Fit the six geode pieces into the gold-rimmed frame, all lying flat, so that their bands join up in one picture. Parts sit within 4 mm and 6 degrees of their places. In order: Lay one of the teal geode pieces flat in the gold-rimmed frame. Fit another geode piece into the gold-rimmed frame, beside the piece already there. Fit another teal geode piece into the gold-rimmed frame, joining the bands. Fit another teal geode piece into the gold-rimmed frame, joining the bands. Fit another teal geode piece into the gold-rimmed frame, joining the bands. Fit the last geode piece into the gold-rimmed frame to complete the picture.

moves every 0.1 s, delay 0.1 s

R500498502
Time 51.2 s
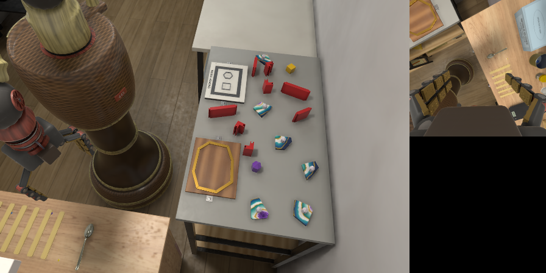C559 R411659317500600501449501414132e392518391

B502499504
B506497515
B512494529
B517491543
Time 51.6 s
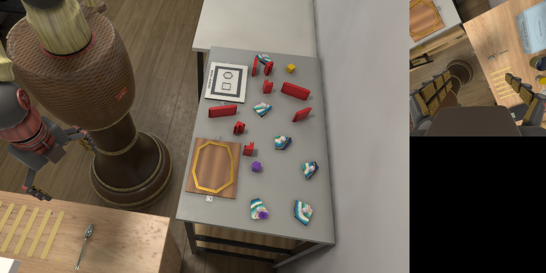C559 R415658317500600501452501412132e393518390

B522488555
B526486564
R499498501 B529485571
B531485574
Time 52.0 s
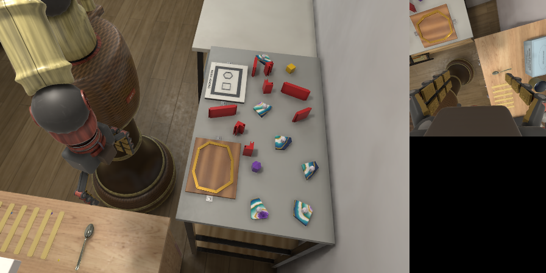C559 R443659316500600501467501405132e407518385

B531486574
B529486570
B526487564
B522489555
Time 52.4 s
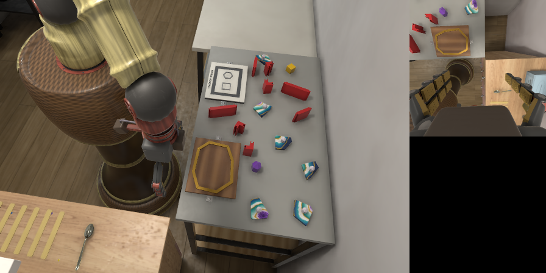C559 R477659323500600501488501401132e427518383

B518491543
B512494529
B506497515
hold
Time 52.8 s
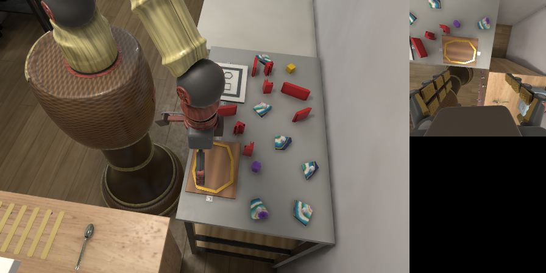C559 R495659329499600501500501400132e440517384

hold
hold
hold
hold
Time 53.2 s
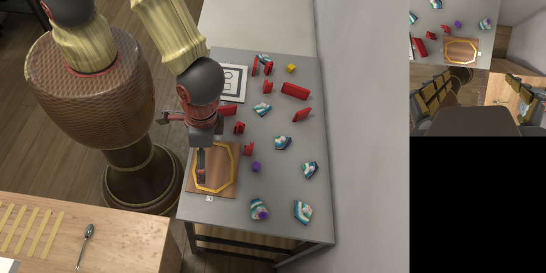C559 R494658329500600501500501400132e440518383

hold
hold
hold
R499499501499499500460
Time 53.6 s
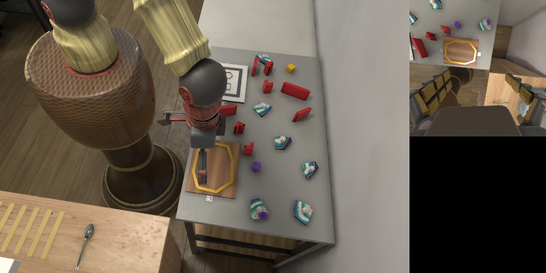C559 R494659329500600501500501400132e440518383

R502502500499498500460
R508508499500496500460
R514515497500493500500
R522523494500489500500
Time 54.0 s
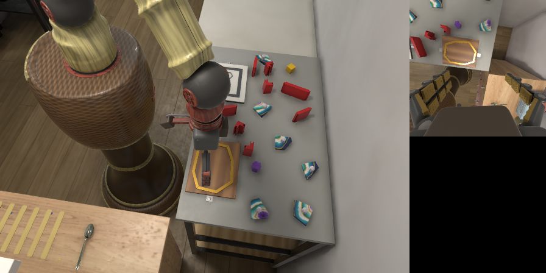C559 R497661329499600500505500400132e442519382

R530530491500485500500
R538535489499481499500
R544537488499478499500
R547537488499477499460
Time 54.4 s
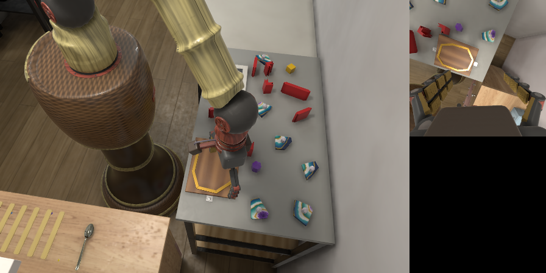C559 R511675324499600501529501404124e455529374

R547537487499476498460
R544537487499477498460
R540537489499480498460
R532538491500483499460
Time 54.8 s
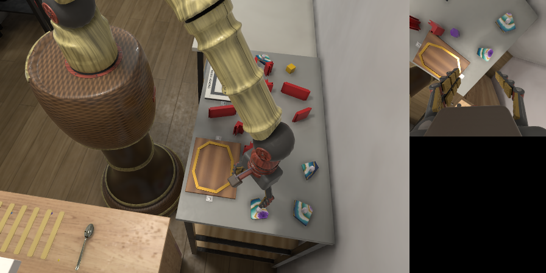C559 R533695318499600501562501421084e474552364

R525537493499487499460
R515535496499492498460
R508531499499495498468
R502524500
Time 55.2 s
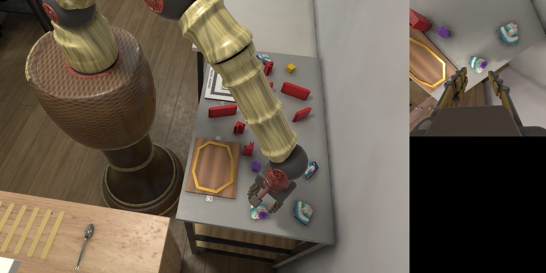C559 R541709316499600501572501430052e481564361

R500517500
R499509500
R499503501
R499499501
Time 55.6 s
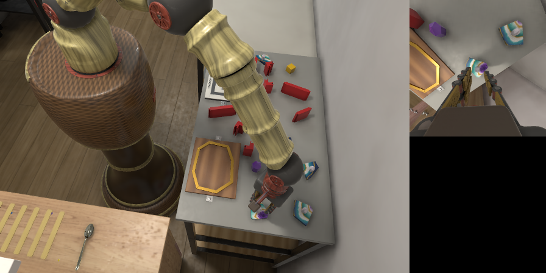C559 R542716315500600500573500431033e483570360

hold
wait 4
R498496502
hold
hold
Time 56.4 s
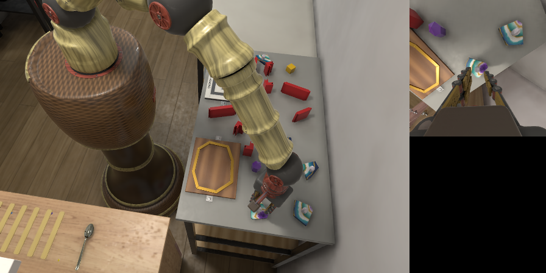C559 R541716315500600500573500431033e483570360

hold
hold
R499503501
R499508501
R498514501500499500500
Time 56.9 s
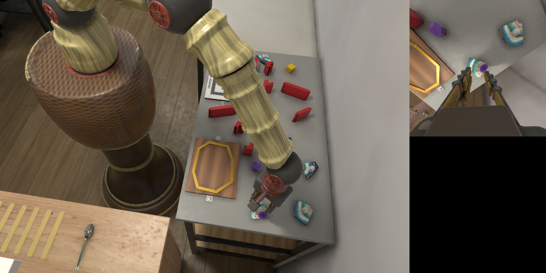C559 R541717316500600500573500431033e484572359

R499518501
R499519501
R499515501500500500467
R499509501
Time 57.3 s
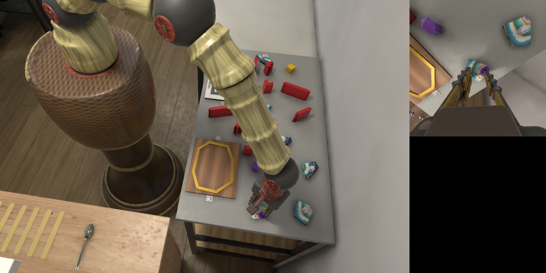C559 R541724316499600500573501432033e485577358

R499504501
R499501501
hold
R499498501
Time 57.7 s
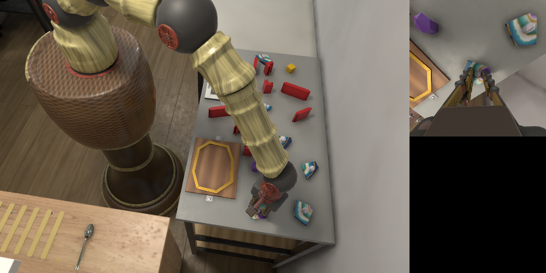C559 R541728316499600500573501432017e486579358

hold
hold
hold
R499494501
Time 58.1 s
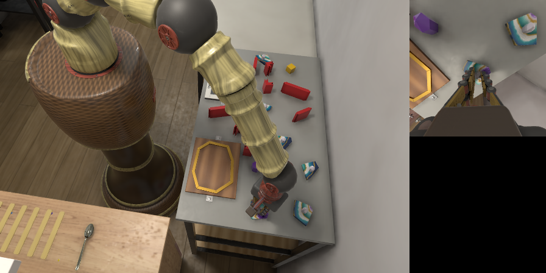C559 R541728316499600500573501432015e486579358

R499489501
R499478501
R498468502500501500500
R496463504500504500500
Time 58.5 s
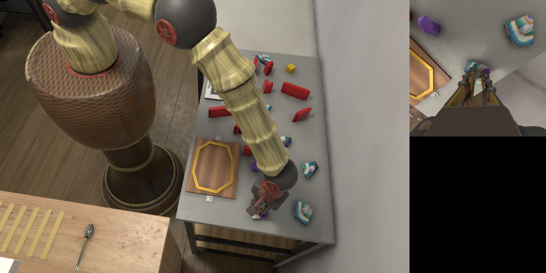C559 R541722316500600500573500432015e484573359

R494467508500508500500
R490478513500515500500
R486488517500522500500
R482495522500528500500
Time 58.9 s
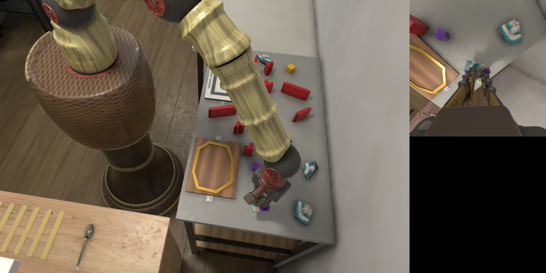C559 R539711318500600500564500423015e481565362

R480497526501533500500
R478498528501535500500
R477498528500535500500
R477498527500536500500
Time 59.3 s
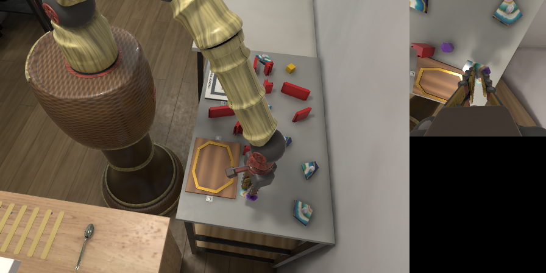C559 R531710329500600500522500403015e478558366

R478498527501536500500
R478499528501536500500
R478498527500536500500
R477498528500536500500
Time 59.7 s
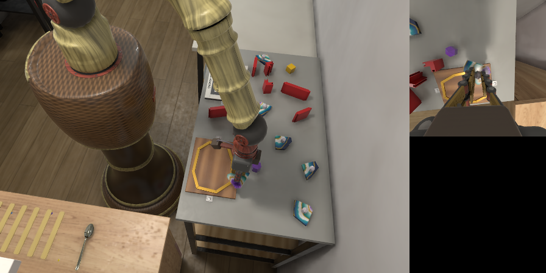C559 R520711342500600500463500407015e474551373

R478498527501535500500
R479499526501533500500
R482499522501529500500
R486503517501523500500
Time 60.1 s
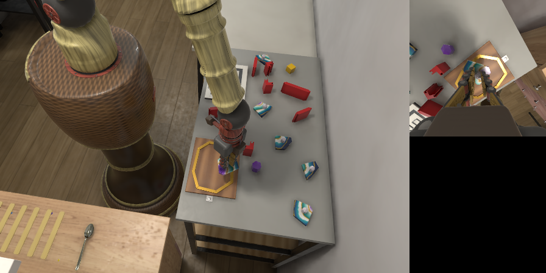C559 R511710352500600500423500436015e472547378

R490507513501516501500
R494514508500509501500
R497518504500504500500
R498518502
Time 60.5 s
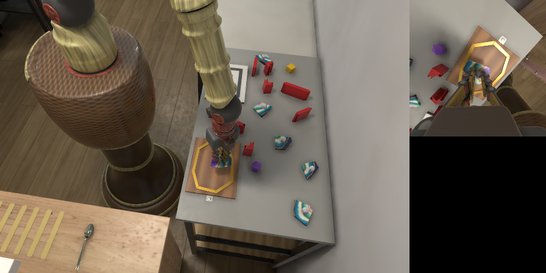C559 R508714357499600500412499453015e473549378

R499514501
R499508501499500499500
R498504501
hold
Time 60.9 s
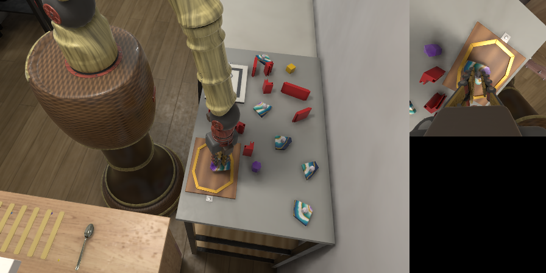C559 R508721357499600500411500454015e476554376

hold
hold
R499500501
R499502501
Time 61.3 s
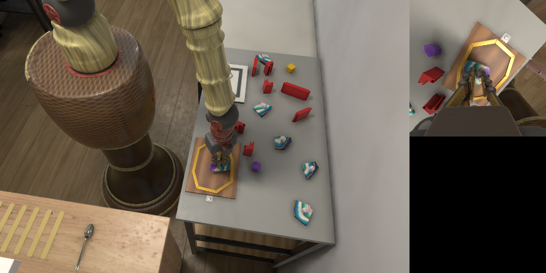C559 R508722357500600500411500454015e476554376

R499504501
R499504500
R499505501
R500504501
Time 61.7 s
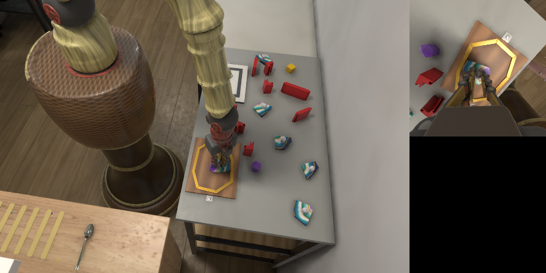C559 R508725357500600500411500454015e477557375

R500503501
R500501500500500500518
R499500501
hold
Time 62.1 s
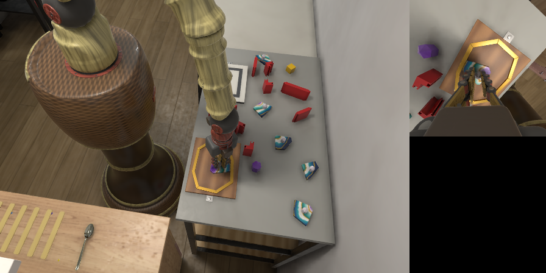C559 R508726357499600500411500454015e478558375

hold
hold
R499499501
hold
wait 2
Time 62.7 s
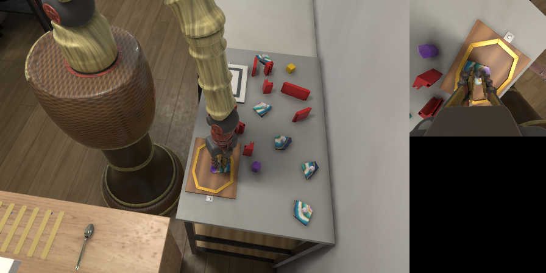C559 R508726357499600500411500454023e478558375

hold
hold
hold
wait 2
R499495501
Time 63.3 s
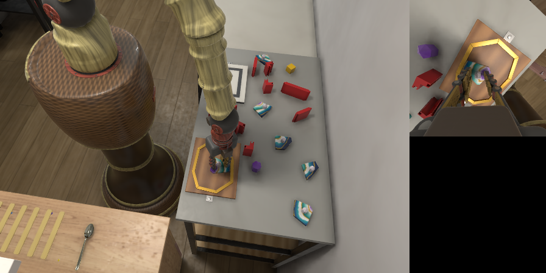C559 R508726357500600500411500454033e478558375

R500489501
R502479501
R505472501
R514473500500498500500
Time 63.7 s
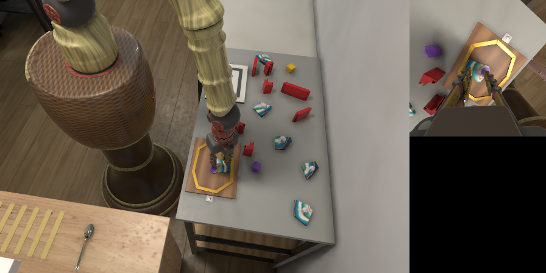C559 R509720357500600500411500454033e476555376

R523480500500497500500
R536489499500495500500
R545496499500494500500
R550499499500494500500
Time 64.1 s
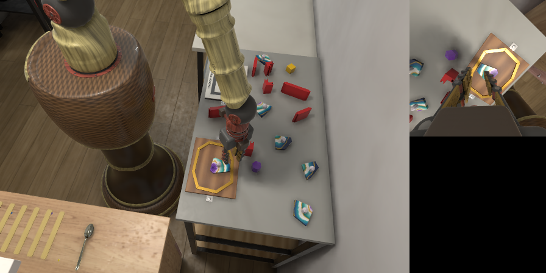C559 R521714356500600500414500449033e477551379

R551499499500493500500
R552498499500493499500
R552497499500493499500
R552497499500493499500
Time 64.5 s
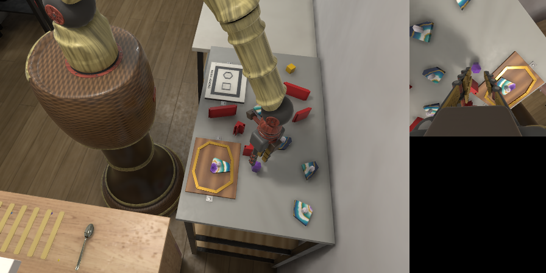C559 R544714355499600500419499441033e486559381

R553498499500493499500
R553499499499493499500
R553498498499493499500
R552498499500493499500
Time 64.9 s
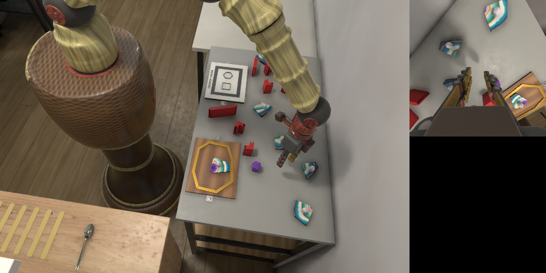C559 R571714354499600500427499432033e498574383

R549498499500494499500
R542498499500494499500
R534499500500495498500
R523502500499497498500
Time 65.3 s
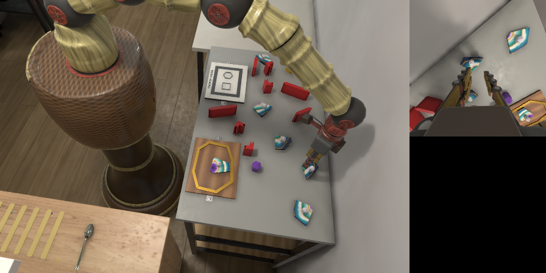C559 R588714354498600500433499426033e504585383

R512505500499498499500
R505505501
R501504501500500499500
hold
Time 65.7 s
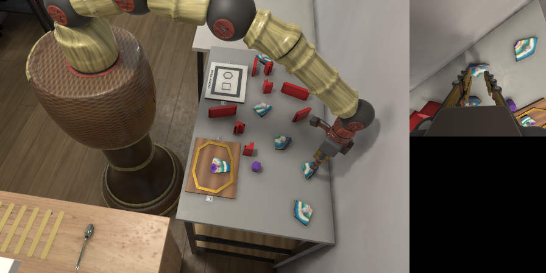C559 R594717354499600500435499424033e507595384

hold
R498498501
hold
R498499501
R498502501
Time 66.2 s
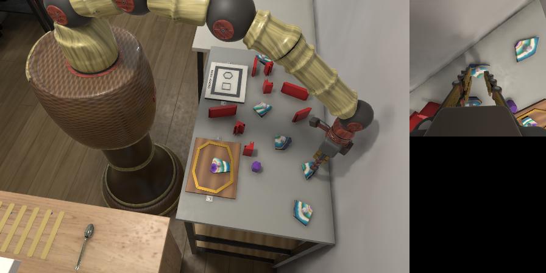C559 R594717354500600500435500424033e507594384

R498507501
R498512501
R497516501
R498516501
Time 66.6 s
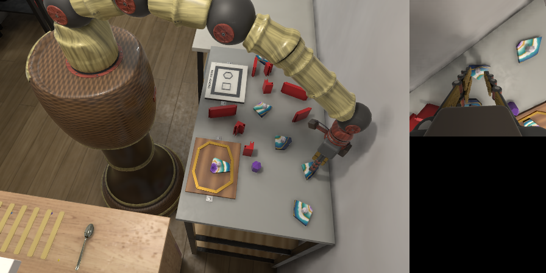C559 R594721353500600500434500424033e508597383

R498513501500500500467
R498508502
R498503502
R499500501
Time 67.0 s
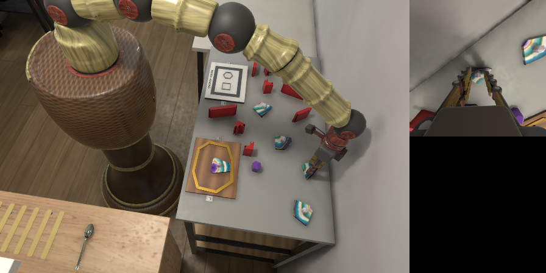C559 R593728354499600500434500424032e508603383

hold
R498498501
hold
hold
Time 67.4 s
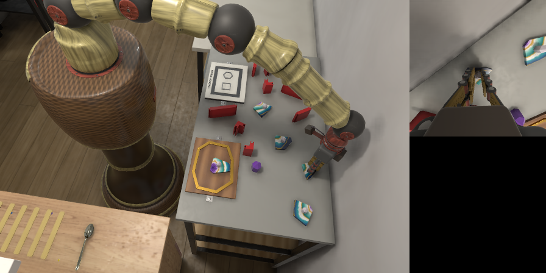C559 R594728354499600500434500424015e508603383

hold
R499494501
R499489501
R498477501
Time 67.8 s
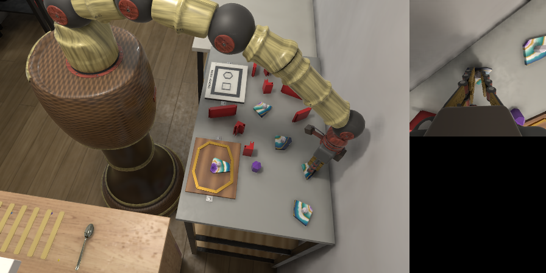C559 R594728354499600500434500424015e508603383

R496468502500499500500
R492463502500497500500
R485468504500495500500
R476478505500492500500
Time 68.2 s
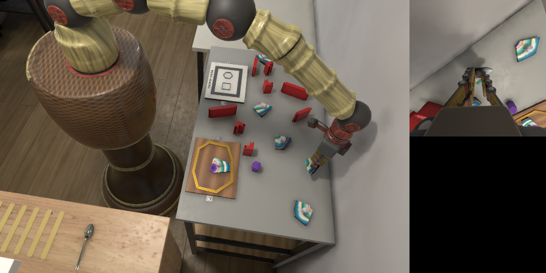C559 R592716354500600500436500423015e507592384

R467488507500489501500
R457496509500485501500
R452497510500483501500
R449497511500482501500
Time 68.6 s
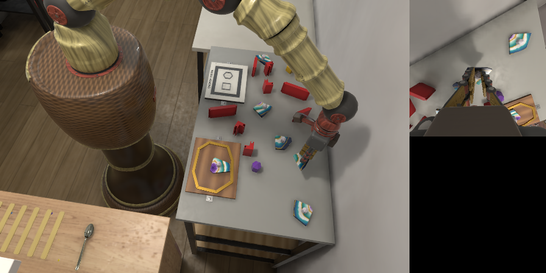C559 R579711356500600500449500414015e501576385

R448498511500481501500
R447499511500481501500
R448498511501481501500
R449498510501481501500
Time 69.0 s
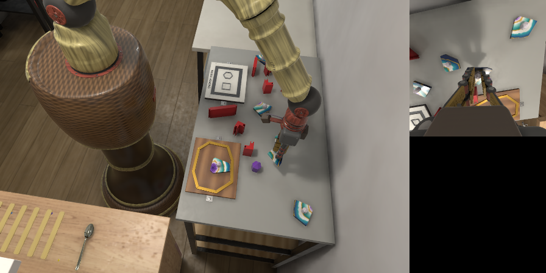C559 R557711360501600499475500403015e492562386

R448498510500482501500
R448498511500482501500
R449498511500482501500
R452499510500483501500
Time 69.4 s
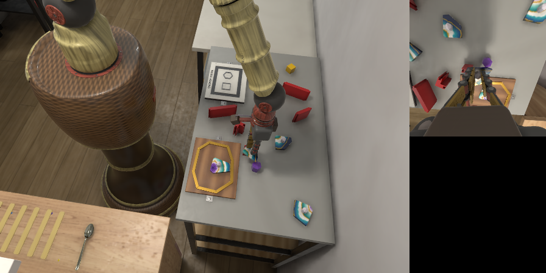C559 R535711365500600500503500400015e483552386

R457500509500484501500
R467503507500488501500
R477508505500492501500
R487514503500496500500
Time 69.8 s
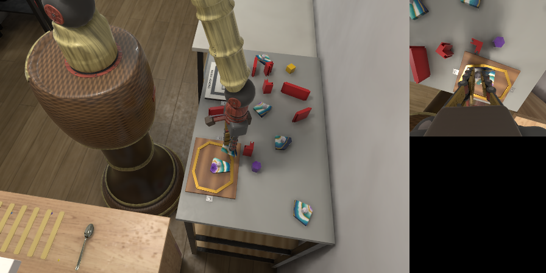C559 R517712368500600500525500403015e476547387

R494518502500498500500
R498518501
R499515500
R498509501
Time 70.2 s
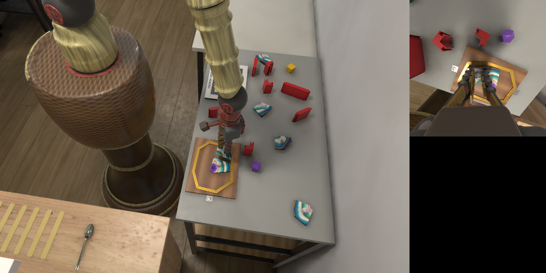C559 R514719369499600500529500404015e479552385

R498503501
hold
hold
hold
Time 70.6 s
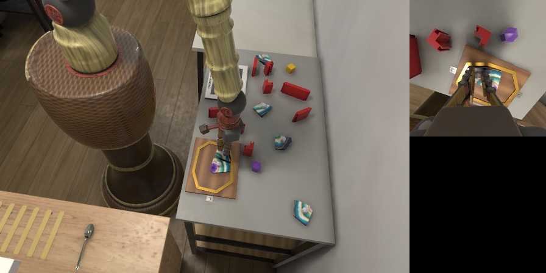C559 R514722369500600500529500404015e480555384

R500500500
R501502500500501500500
R500503500
R499503500
